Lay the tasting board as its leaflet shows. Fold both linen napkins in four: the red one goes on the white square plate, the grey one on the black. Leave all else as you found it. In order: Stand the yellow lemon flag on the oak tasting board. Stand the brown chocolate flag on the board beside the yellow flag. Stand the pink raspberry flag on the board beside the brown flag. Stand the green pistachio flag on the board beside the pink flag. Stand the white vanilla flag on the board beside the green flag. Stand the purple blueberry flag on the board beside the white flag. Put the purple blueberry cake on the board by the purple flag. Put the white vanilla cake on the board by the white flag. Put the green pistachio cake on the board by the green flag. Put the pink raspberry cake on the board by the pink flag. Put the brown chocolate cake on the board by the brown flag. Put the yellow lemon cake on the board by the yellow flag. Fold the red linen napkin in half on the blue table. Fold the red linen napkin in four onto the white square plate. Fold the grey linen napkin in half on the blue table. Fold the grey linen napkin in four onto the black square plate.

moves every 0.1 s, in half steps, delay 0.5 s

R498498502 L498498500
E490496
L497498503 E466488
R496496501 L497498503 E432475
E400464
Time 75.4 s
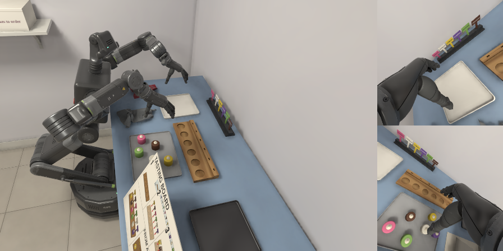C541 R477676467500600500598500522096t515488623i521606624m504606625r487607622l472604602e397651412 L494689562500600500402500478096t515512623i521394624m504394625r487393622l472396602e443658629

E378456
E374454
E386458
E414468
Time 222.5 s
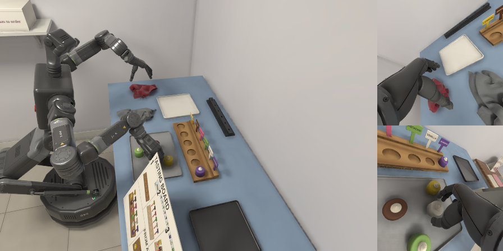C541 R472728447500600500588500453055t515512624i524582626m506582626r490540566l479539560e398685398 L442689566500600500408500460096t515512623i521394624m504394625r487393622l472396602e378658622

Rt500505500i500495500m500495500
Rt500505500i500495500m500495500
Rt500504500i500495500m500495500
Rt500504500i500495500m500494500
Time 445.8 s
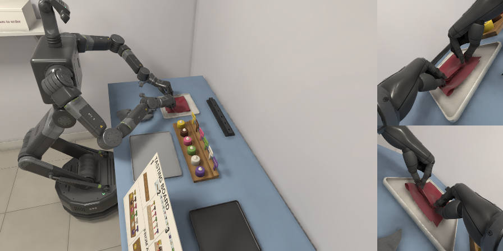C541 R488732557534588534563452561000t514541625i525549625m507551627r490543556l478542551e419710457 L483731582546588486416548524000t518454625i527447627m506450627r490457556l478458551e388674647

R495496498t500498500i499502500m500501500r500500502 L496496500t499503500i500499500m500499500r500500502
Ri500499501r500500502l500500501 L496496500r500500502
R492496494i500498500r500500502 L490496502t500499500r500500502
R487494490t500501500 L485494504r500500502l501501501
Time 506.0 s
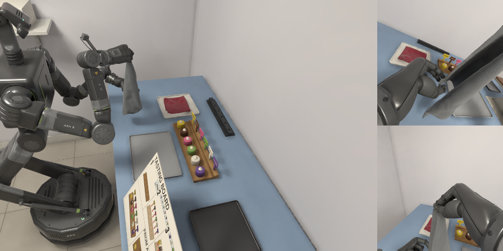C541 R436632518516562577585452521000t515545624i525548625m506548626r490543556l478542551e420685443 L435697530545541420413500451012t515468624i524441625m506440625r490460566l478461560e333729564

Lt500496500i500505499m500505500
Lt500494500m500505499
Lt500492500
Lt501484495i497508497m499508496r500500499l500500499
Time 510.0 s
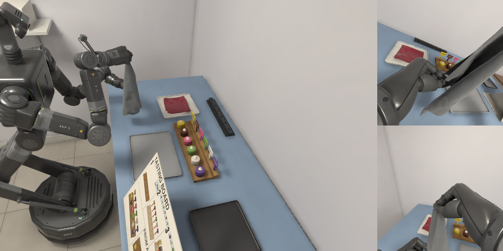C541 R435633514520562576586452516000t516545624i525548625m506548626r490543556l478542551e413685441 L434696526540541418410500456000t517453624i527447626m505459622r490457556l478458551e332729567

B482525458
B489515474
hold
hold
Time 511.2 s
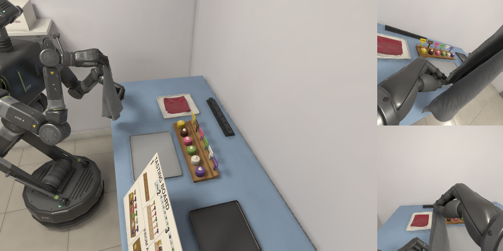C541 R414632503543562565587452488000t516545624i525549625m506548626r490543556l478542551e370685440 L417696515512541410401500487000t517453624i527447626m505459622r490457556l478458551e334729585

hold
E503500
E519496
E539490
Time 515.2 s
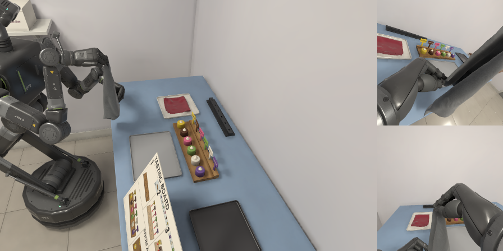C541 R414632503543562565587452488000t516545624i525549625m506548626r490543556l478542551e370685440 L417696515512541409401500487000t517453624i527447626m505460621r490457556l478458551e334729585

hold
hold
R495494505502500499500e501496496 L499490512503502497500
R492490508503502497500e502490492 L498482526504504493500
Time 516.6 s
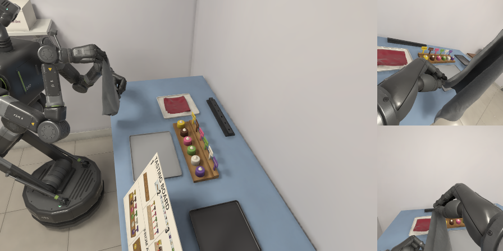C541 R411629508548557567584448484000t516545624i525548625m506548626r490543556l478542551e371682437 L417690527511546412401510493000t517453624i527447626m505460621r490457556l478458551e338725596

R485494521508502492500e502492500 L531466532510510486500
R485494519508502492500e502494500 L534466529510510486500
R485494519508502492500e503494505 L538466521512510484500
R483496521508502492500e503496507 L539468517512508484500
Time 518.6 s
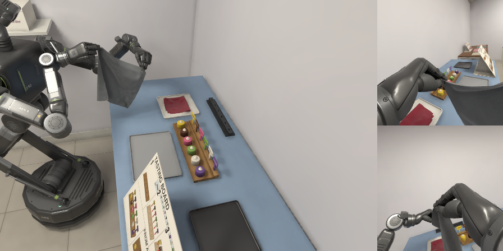C541 R398632531565523572565434462000t515545624i525548625m506548626r490543556l478542551e373681443 L449663547515571431424552537000t517452624i527447626m505460621r490457556l478458551e369695607

R485534519506502491500e489526514 L501494523510508486500
R485534519506502491500e486526515 L499494522510508486500
R485536519506502493500e484528515 L499494522510508486500
R487534520508502494500e484526515 L497494520511508486500
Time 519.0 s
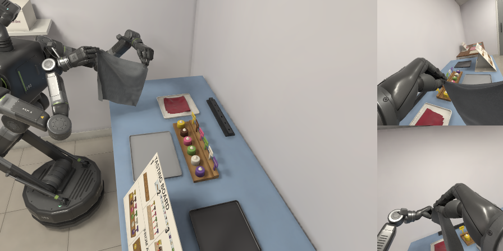C541 R395638536568515572560432457000t515545624i525548625m506548626r490543556l478542551e370687447 L451661553518574436433557547000t517452624i527447626m505460621r490457556l478458551e371691608

R488534518508502494500 L498496518511508488500
R488534516506502493500 L498496518509508488500
R489532514506502493500e478532513 L496496516509508490500
R489528514505502495500e478532515 L494496515509506490500
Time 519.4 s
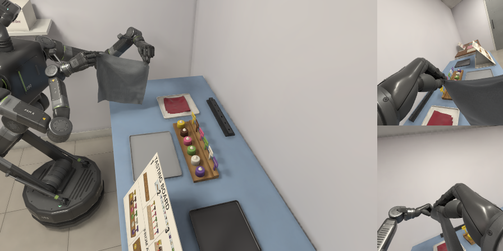C541 R393645540570507571555431453000t515545624i525548625m506548626r490543556l478542551e368694450 L452660559522576440442560555000t517452624i527447626m505460621r490457556l478458551e371689610

R489526514505502495500e482524514 L495496513507506489500
R489526512503502495500 L495496513506506491500
R491524510505502495500 L495496511506506491500
R494520509 L494496509506506493500
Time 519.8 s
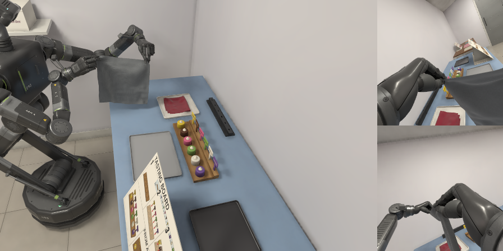C541 R391652544571501570551431449000t515545624i525548625m506548626r490543556l478542551e364699453 L452660563526578444451561562000t517452624i527447626m505460621r490457556l478458551e371687611

R495510505502500499500
L496496501502500499500
hold
R497498497
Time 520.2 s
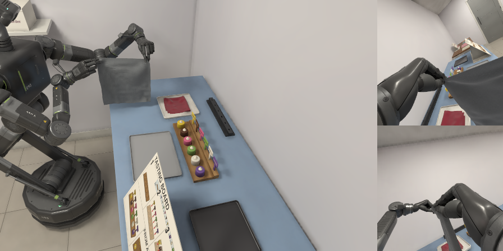C541 R389658547572496569548431446000t515545624i525548625m506548626r490543556l478542551e360704456 L452660567529579446458561567000t517452624i527447626m505460621r490457556l478458551e371685612

hold
hold
hold
L497496495
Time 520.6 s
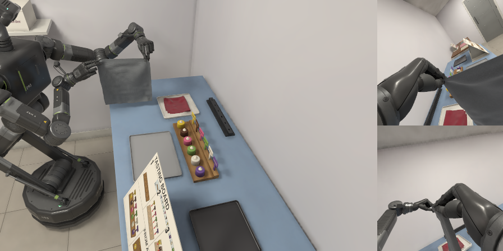C541 R389660549572495569547431445000t515545624i525548625m506548626r490543556l478542551e359706457 L451660568530580447460560569000t517451624i527447626m505460621r490457556l478458551e371685613

R499498498500500498500
hold
hold
hold
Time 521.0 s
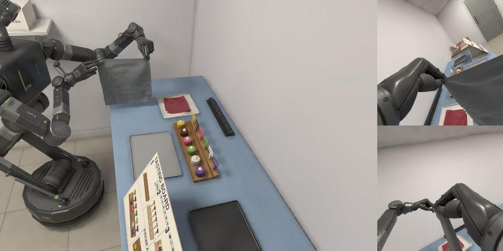C541 R389660549572495569547431445000t515545624i525548625m506548626r490543556l478542551e359706457 L451660568530580448460560569000t517451624i527447626m505460621r490457556l478458551e371685613

hold
hold
hold
hold
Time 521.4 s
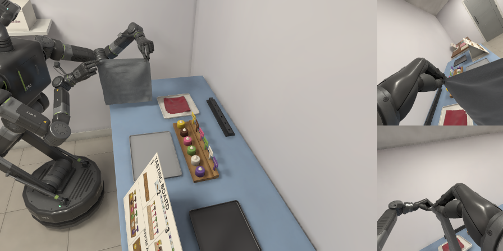C541 R389660548572494569547431445000t515545624i525548625m506548626r490543556l478542551e359706456 L451659568530580448460560569000t517451624i527447626m505460621r490457556l478458551e371685613

R497504493 L499504494
R499512487 L500512490
R502518484 L500520484
R502520482500498502500 L500520482
R504524482e497502477 L503522480502502500500
R503526480e496502474 L503524480
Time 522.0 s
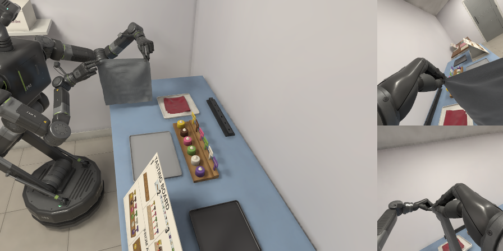C541 R389660548572494569547431445000t515545624i525548625m506548626r490543556l478542551e359706456 L451659568530580448460560569000t517451624i527447626m505460621r490457556l478458551e371685613

R505528479e494504474 L503526478502500500500
R503528478e490504471 L503526478
R504528476 L504528476502500500500
R504530474500498502500 L505528472
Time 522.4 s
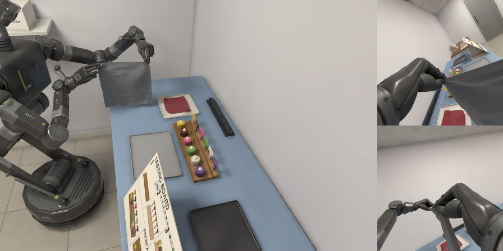C541 R389664546572495570548431446000t515545624i525548625m506548626r490543556l478542551e358707453 L452664565529580448460560569000t517451624i527447626m505460621r490457556l478458551e371687612

R506532473498498501500 L505530470504500501500
R507530471 L505530470
R507530469500498502500 L505530470
R507530469 L507530471502500500500
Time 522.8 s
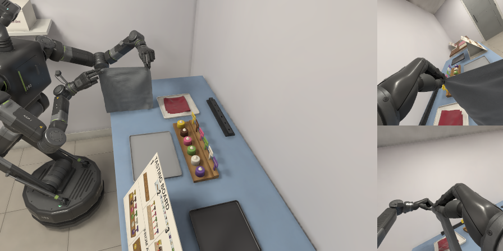C541 R391671541572495570548431446000t515545624i525548625m506548626r490543556l478542551e356708445 L453671560529581448460559570000t517451624i527447626m505460621r490457556l478458551e370690609

R505532468e492496463 L507530469504500501500
R505532468498500500500 L508530467
R508530467498500501500 L508532467
R508530467500498502500 L508532467502500500500
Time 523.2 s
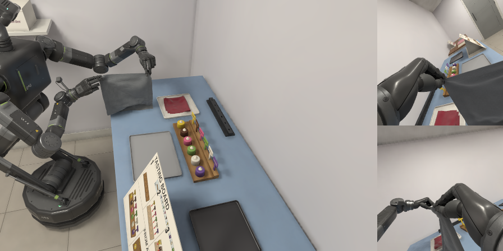C541 R392677536571497571549431447000t515545624i525548625m506548626r490543556l478542551e354709440 L455677555528582450460558571000t517451624i527447626m505460621r490457556l478458551e370693607

R508532467500498502500 L506530466
R508532467 L505528468504500501500
R507530469 L506528466
R505528468500498500500 L507528469
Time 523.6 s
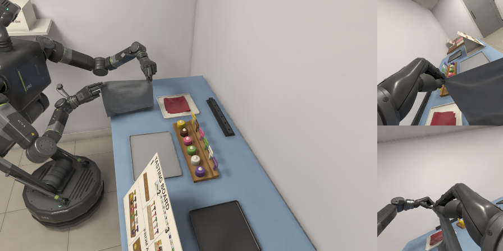C541 R394684530570498571550431448000t515545624i525548625m506548626r490543556l478542551e352708432 L457684549527583451459556572000t517451624i527447626m505460621r490457556l478458551e371695604

R505528468500498502500e492488471 L507528471502498500500
R507528469 L507526471
R507526471 L505526470502500500500
R506524475498500500500 L505524472
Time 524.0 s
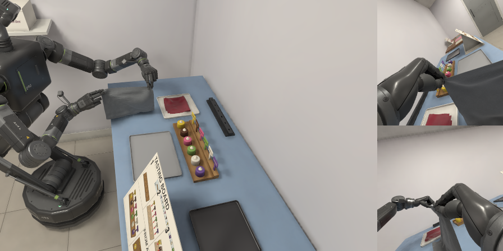C541 R396691523570499572552431449000t515545624i525548625m506548626r490543556l478542551e348708425 L458690542527584452459555573000t517451624i527447626m505460621r490457556l478458551e371698600

R506524475 L504522474502500500500
R506522477500498502500 L506522477
R503520478 L505520479
R503518480 L505518481502500500500
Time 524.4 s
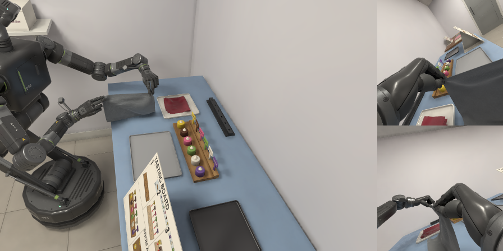C541 R398697517569500572553431450000t515545624i525548625m506548626r490543556l478542551e346706419 L460697536526584453458554573000t517451624i527447626m505460621r490457556l478458551e372700596

R502516482 L502514482
R504514484 L502512484
R500508490 L500506490
hold
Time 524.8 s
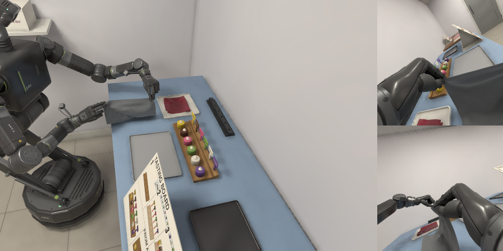C541 R399703512568501573554431451000t515545624i525548625m506548626r490543556l478542551e344705415 L462702531526585454458553574000t517451623i527447626m505460621r490457556l478458551e372701592

hold
hold
hold
hold
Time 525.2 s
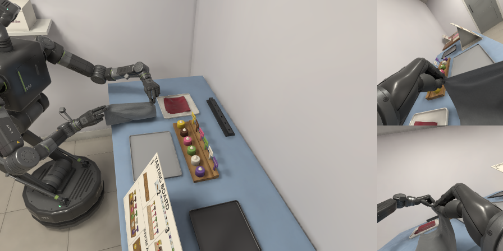C541 R401706509568501573554431451000t515545624i525548625m506548626r490543556l478542551e342705413 L463706528525585454458552574000t517451623i527447626m505460621r490457556l478458551e373701589

R500498502 L500498502
hold
R500498502
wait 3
R497502505498498500500 L495502505
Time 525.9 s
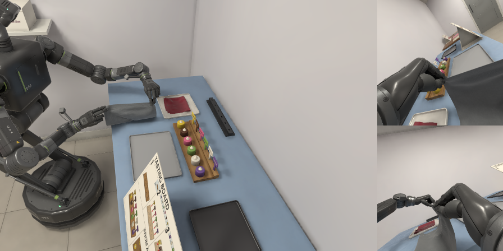C541 R400706509568501573554431451000t515545624i525548625m506548626r490543556l478542551e342705413 L463706528525585454458552574000t517451623i527447626m505460621r490457556l478458551e373701589

R493508511496498499500 L493508511
R492512515496498499500 L494514515499500498500
R492516517494498499500e507504512 L494516517
R494518517494498499500e509502514 L493518519496500499500
R493518519494498499500 L493520519
R491520522494498499500 L491524520497500497500
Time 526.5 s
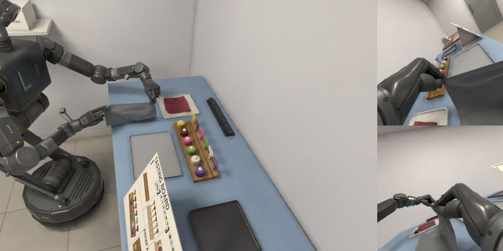C541 R401707509568501573554431451000t515545624i525548625m506548626r490543556l478542551e342705413 L463706528526585454458552574000t517451623i527447626m505460621r490457556l478458551e372702589

R491520522494498499500 L491524520
R493522523494498499500 L491522522497500497500
R492522525492496498500 L492522525
R490524526492496498500 L490526524496500499500
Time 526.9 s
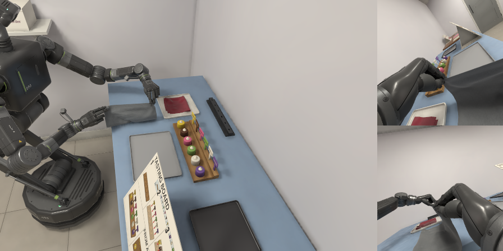C541 R399710513567504574554429455000t515545624i525548625m506548626r490543556l478542551e343706416 L462709532526584453458554573000t517451623i527447626m505460621r490457556l478458551e370704591

R490524526492498498500 L492526525
R490524524492498498500 L490526524497500497500
R490522524492496498500 L490524524497500497500
R490522524492496498500 L490524524497500497500
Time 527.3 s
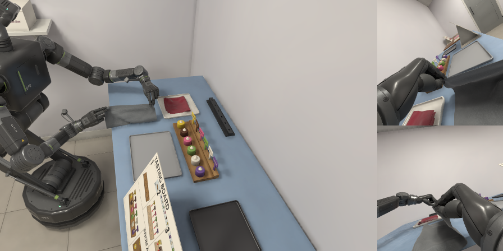C541 R398715518566506575554427458000t515545624i525548625m506548626r490543556l478542551e343708419 L461714536528583451459556572000t517451623i527447626m505460621r490457556l478458551e367706593

R490522524490496498500 L490524524497500497500
R490522524490496498500e508504520 L490524524497500497500
R490522524492498498500e508504520 L491524522496500499500
R491520522492498498500 L493520521496500499500
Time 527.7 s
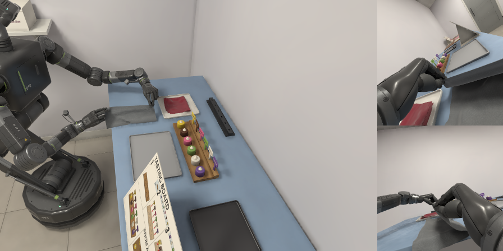C541 R397720523565510576554424464000t515545624i525548625m506548626r490543556l478542551e344711424 L459720542529581449460558571000t517451623i527447626m505460621r490457556l478458551e364709594

R491518520492498498500 L493520521497500497500
R491516519494496499500 L491518519
R492516517494498501500 L492516517499500498500m499508495
R492514515494498499500 L494512515
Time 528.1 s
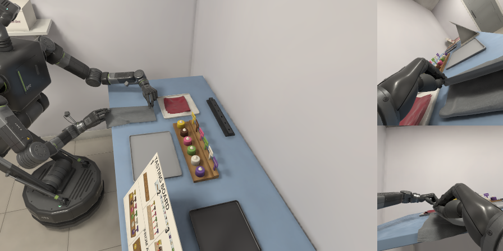C541 R395726529563514577554421470000t515545624i525548625m506548626r490543556l478542551e344712428 L457726547530579447461561569000t517451623i527447626m505460621r490457556l478458551e360711596

R495510511494498499500 L495512511498500500500
R497504505 L496506507m499508495
hold
hold
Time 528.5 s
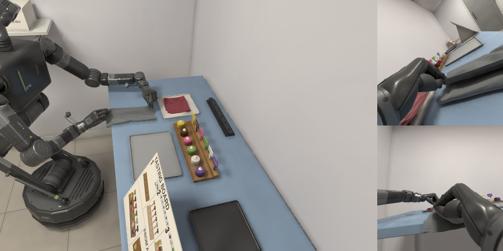C541 R393730533562516577553419475000t515545624i525548625m506548626r490543556l478542551e345713432 L456731551531578445462563567000t517451623i527447626m505460621r490457556l478458551e358713596

R499498498
hold
hold
R499498498
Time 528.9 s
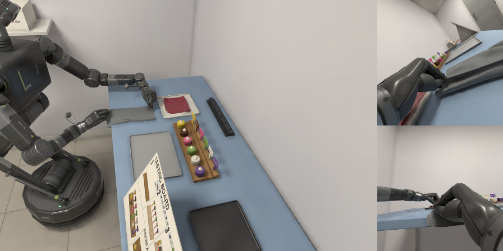C541 R393733536561519577553418478000t515545624i525548625m506548626r490543556l478542551e345714434 L456733554532577444462564567000t517451623i527447626m505461621r490457556l478458551e358713597

R499498496 L499496496
hold
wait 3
R499494494502502500500 L499492494
R501488488 L501486488
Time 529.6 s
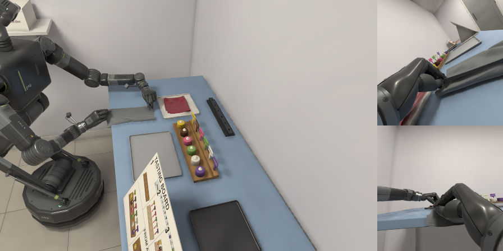C541 R393733536561519577553418478000t515545624i525548625m506548626r490543556l478542551e345714433 L456733554532577444462564567000t517451623i527447626m505461621r490457556l478458551e358713597

R502484484504502501500 L502482484502500500500
R502482482504502501500 L502480482
R502482482504504501500 L504480482504500501500
R502480482504504501500 L503478480
R505480481506504501500 L503476480504500501500
R505476479506504501500 L503476478
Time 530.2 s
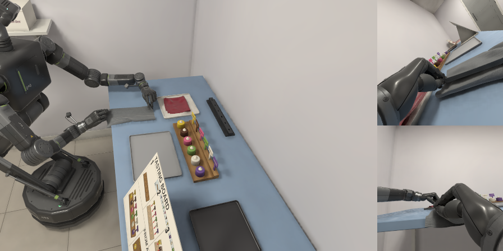C541 R393731534561519577553419477000t515545624i525548625m506548626r490543556l478542551e345714432 L456732552532577444462564567000t517451623i527447626m505461621r490457556l478458551e358713596

R503476478506504501500 L505472479503500503500
R504476476506504501500 L506472477
R504476476506506501500e502490484 L506470477504500501500
R506474477506506501500 L504472474504500501500
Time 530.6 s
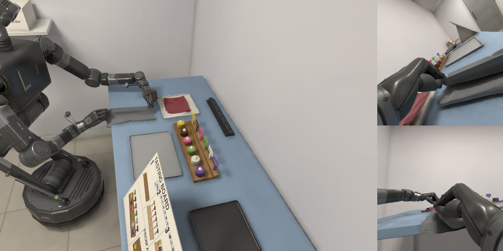C541 R394728531563517576554420474000t515545624i525548625m506548626r490543556l478542551e344713430 L457729549531578446462562568000t517451623i527447626m505461621r490457556l478458551e359712596

R506472475505504503500 L505468472504500501500
R506470475507504504500 L504470474503500503500
R505470472508504502500 L505468472
R505472472506506501500 L505468472504500501500
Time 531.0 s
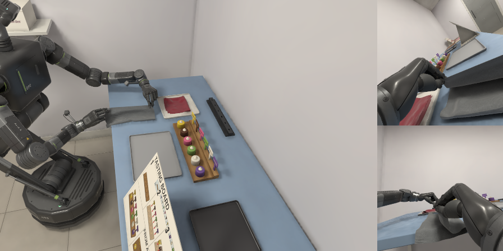C541 R395724527565515575554422469000t516545624i525548625m506548626r490543556l478542551e344712426 L458724545530580447461560569000t517451623i527447626m505461621r490457556l478458551e361710595

R504470474506506501500 L505468472504500501500
R504470474506504501500 L506468473504500501500
R506472473506504501500 L506468473
R507472471506506501500 L505470470504500501500
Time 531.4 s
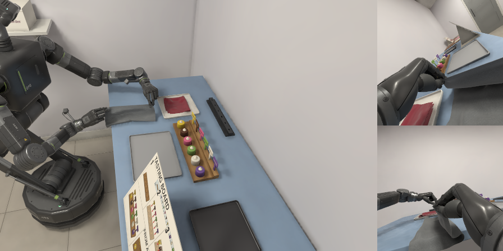C541 R397718522567513573555424464000t516545624i525548625m506548626r490543556l478542551e344710422 L459718540528582450460558571000t517451623i527447626m505461621r490457556l478458551e364708594

R505472472508506502500e500486482 L505470470503500503500
R505474472507504504500 L505470470503500503500
R507476471505504503500 L507476471
R507478471505504503500 L507476469504500501500
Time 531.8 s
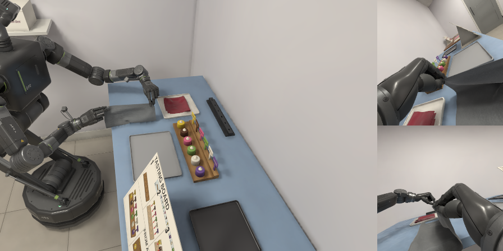C541 R398713517569511571554427459000t516545624i525548625m506548626r490543556l478542551e342708418 L461712535528583451459556572000t517451623i527447626m505461621r490457556l478458551e368706592

R507480471503506503500 L507478469
R507480471501506504500 L507480469
R507482471499504504500 L507484471
R506484473499504504500 L505484470
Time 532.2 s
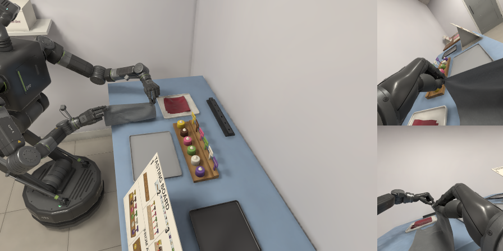C541 R400708511572510569554430454000t516545624i525548625m506548626r490543556l478542551e342705414 L462707529526585453458553574000t517451623i527447626m505461621r490457556l478458551e372702589

R506486473499504506500 L505486470
R505486472499504506500 L507486471
R504488474499504504500e498482481 L506488473
R506488475501504504500 L506490475
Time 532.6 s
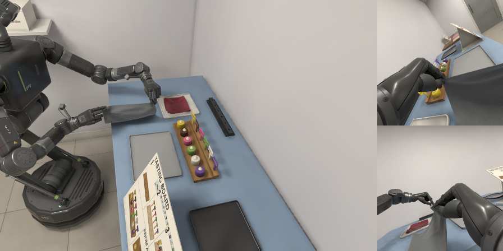C541 R402704505574510567554432450000t516545624i525548625m506548626r490543556l478542551e340703410 L464703523525586455458552574000t517451623i527447626m505461621r490457556l478458551e375699585

R505490479501504504500 L505490479
R505490481499504504500 L505490479
R502490482 L503492480
R504492484499502504500 L502492484
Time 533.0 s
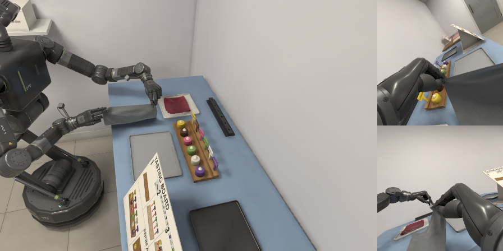C541 R404701499575514565556434450000t516545624i525548625m506548626r490543556l478542551e339700406 L466700516525585455458552574000t517451623i527447626m505461621r490457556l478458551e378697581

R502496490 L500494490
hold
R498498500
hold
